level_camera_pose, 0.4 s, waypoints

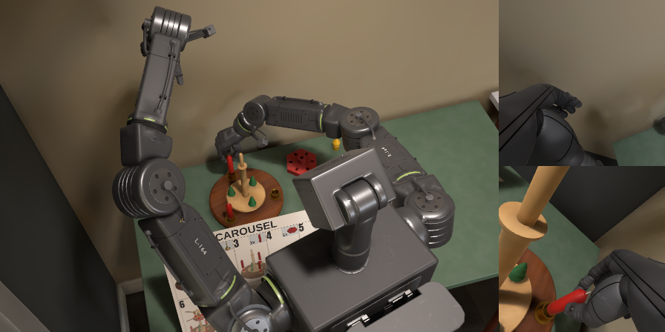R -141 1326 1004, -2 100 2, -98 -2 -18, 5, tips 15 26 105, 15 50 106, 6 38 52, -8 36 47, -18 35 43. L -220 852 896, 0 100 0, 48 0 -88, 81, tips 13 10 103, 18 -89 104, 3 -90 105, -11 -90 102, -24 -88 86. Base. Camera 1439, -5 80 59, 100 6 0
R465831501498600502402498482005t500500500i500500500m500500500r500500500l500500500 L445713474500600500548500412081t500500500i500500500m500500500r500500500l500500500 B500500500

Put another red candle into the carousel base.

R465834501497600503402498482000t501515495i501484494l500500501
